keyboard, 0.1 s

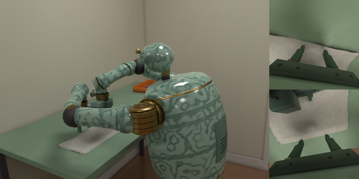R -180 457 1181, 0 100 1, 53 -1 85, 73. L -303 511 1232, 1 100 -1, 52 0 85, 63. Base. Camera 548, -1 24 97, 100 5 0

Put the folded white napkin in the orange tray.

L> f7
